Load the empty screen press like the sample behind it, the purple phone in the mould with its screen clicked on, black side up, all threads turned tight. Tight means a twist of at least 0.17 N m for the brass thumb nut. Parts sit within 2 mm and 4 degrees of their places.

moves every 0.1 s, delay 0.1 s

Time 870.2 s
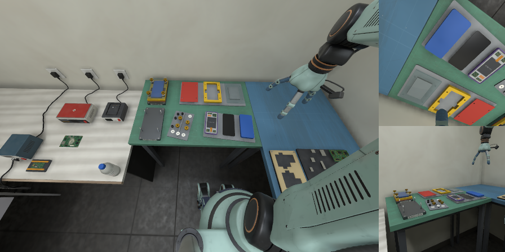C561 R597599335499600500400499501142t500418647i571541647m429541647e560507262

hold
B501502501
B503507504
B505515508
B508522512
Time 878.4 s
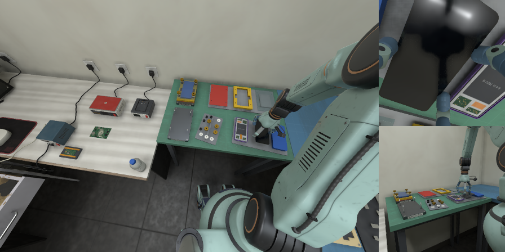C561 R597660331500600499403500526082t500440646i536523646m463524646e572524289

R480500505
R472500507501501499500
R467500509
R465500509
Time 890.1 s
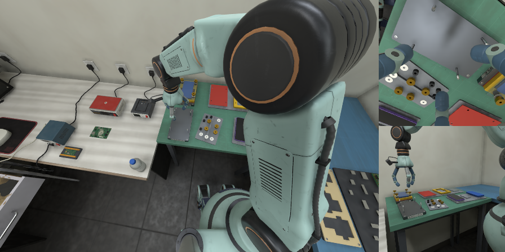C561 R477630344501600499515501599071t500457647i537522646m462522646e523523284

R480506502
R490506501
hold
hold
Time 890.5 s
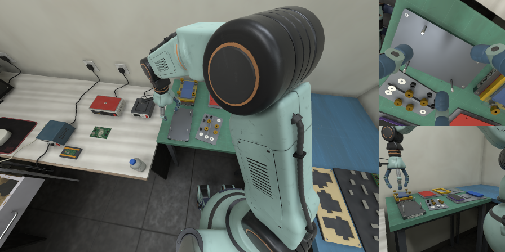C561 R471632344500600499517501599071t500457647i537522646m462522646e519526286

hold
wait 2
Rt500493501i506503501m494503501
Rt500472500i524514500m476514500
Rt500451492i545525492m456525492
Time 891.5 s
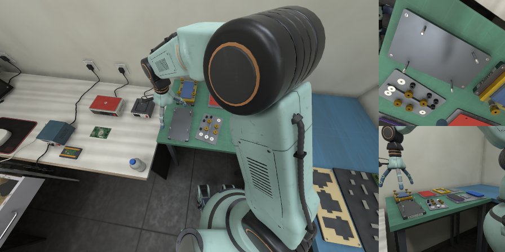C561 R471632344500600499516501599142t500401635i588551635m412550635e520526286

Rt500495495
Rt500498497
Rt500502500i498498501m502499501
R504496503t500511509i488493508m511493508
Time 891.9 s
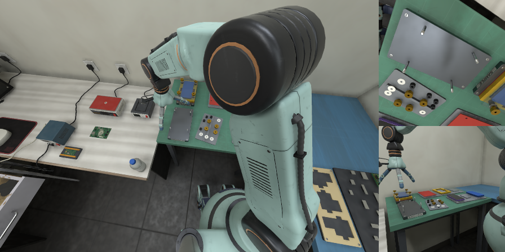C561 R471632344500600499516501599142t500392628i595555629m405555629e520526286

R511491508t500512510m511493509
R522491515t500512510i490494508m511494509
R534495523t500512508i491495507m509495507
R541500529t500512508i489494508m513493509
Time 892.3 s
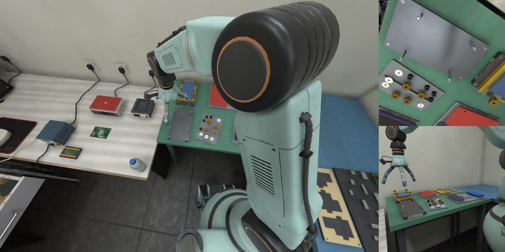C561 R480629351500600499516501599142t500406639i583548638m417548639e524525287

R544505531t500511507i489494508m507496505
R545508532t500504503i495497504m506497504
R546509533i496498502m504498502
R545511532t500501500i498499501
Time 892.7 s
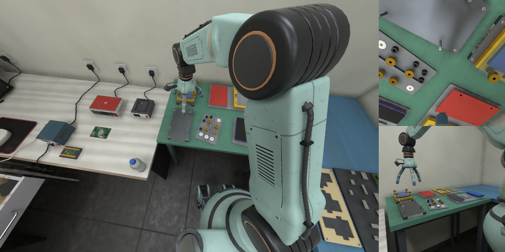C561 R500632364500600499516501599142t500415645i574543645m426543645e531528294

R544512531t500500499i494496502m505497502
R544514531i500500501m500499500
R544515531t500504501i495497502m505497502
R544516531t500501501i502501499m499501500
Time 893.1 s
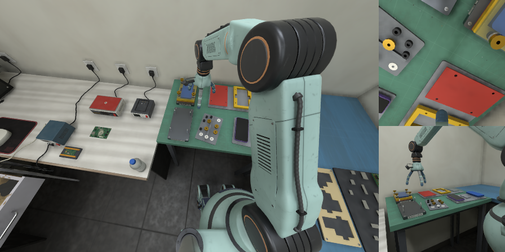C561 R520638378499600499516501599142t500416645i571541647m429541646e538535303

R544517531m499501500
R543519531
R542522530
R539524527
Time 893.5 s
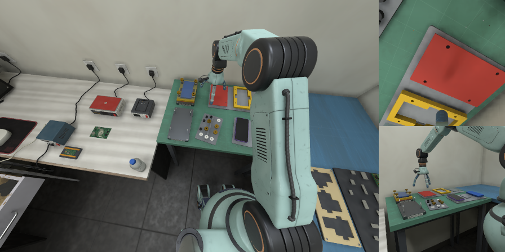C561 R539647391499600499516501599142t500417646i572541646m428542646e545547313

R534526524
R523523516
R512519509
R504511504
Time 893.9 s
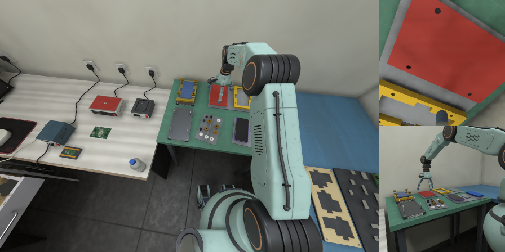C561 R549656398499600499516501599142t500417646i572542646m428542646e550557318

hold
R500500500
hold
hold
R500505500
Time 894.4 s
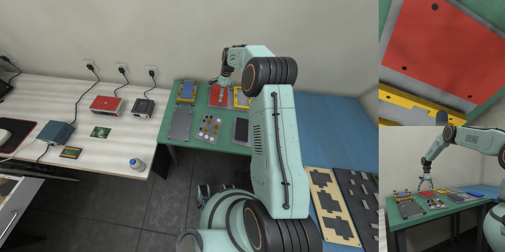C561 R550658399500600500516500599142t500417646i572542646m428542646e550559319

R501513500
R501517500
R500517500
R500516500
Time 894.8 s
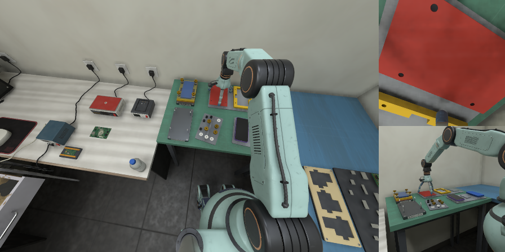C561 R550663399500600500517500599142t500417646i572542646m428542646e550561320

R500513500
R500508500
hold
hold
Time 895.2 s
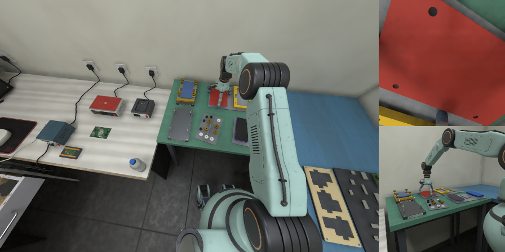C561 R550668399500600500517500599142t500417646i572542646m428542646e550565321

Rt500503501i496498501m502498501
Rt500507501i494496501m505497501
Ri494496501
Rt500505500i495497500m504498500
Ri495498500m504498500
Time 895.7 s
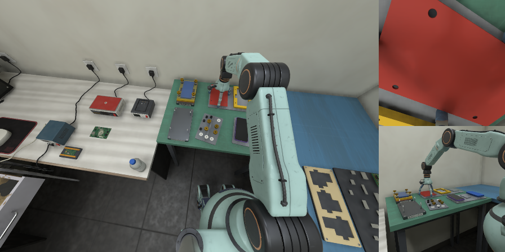C561 R550668399500600500517500599138t500423646i566538646m433538646e550565321

Rt500501501i496498501m503498501
Rt500505502i492495503m508495503
Rt500508503i489494504m511494504
hold
hold
Rt500506502
hold
Rm511496503
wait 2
R500494500
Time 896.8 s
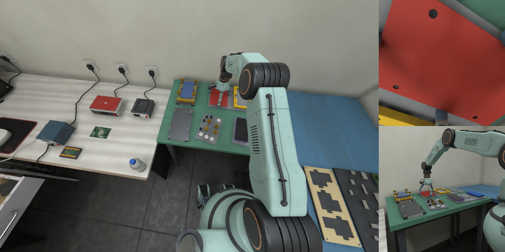C561 R550668399500600500517501599135t500424648i565537647m434538647e550565322

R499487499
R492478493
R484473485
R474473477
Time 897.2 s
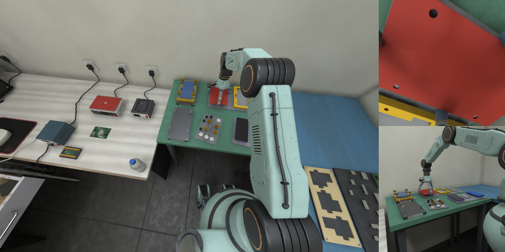C561 R546659396500600500517500599135t500424648i565537647m434538647e549556318

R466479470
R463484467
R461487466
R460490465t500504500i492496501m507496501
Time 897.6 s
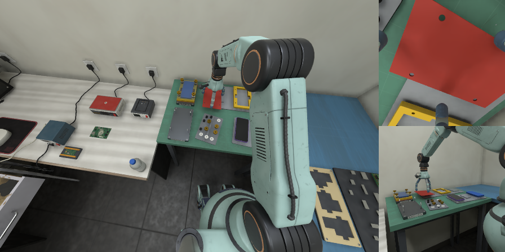C561 R531651382500600500517500599119t500430649i557533649m442534650e542542309

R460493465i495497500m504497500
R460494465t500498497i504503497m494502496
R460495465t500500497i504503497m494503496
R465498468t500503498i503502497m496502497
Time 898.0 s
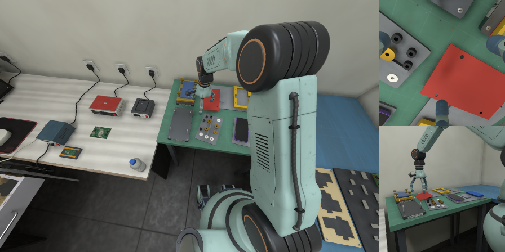C561 R515649369500600500517500599116t500431648i555532649m443533649e536535302

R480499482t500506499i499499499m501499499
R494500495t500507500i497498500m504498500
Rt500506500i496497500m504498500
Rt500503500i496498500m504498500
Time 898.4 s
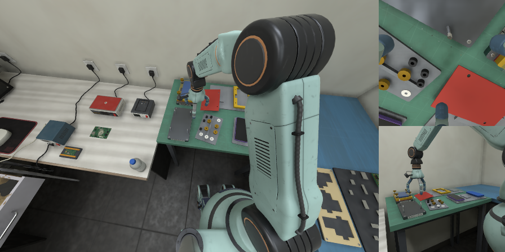C561 R508648362500600500517500599111t500438647i554531647m443533647e532531298

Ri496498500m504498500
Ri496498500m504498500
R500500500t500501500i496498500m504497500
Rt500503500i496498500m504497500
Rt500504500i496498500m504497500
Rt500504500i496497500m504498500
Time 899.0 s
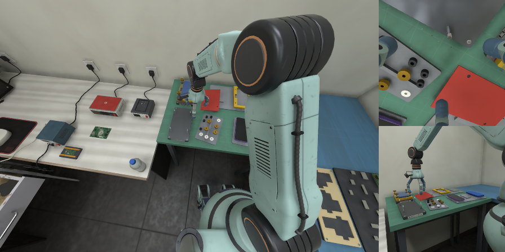C561 R508648362500600499517501599099t500441647i548528647m449529647e532531298

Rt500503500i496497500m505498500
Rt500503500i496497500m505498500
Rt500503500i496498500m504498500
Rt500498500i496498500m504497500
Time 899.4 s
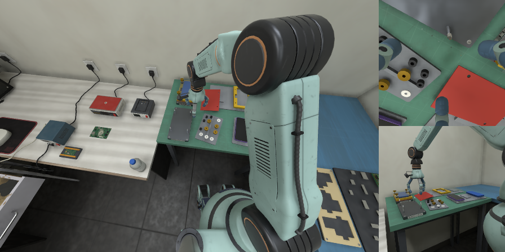C561 R508648362500600499517501599089t500445647i544525647m455527647e532531298

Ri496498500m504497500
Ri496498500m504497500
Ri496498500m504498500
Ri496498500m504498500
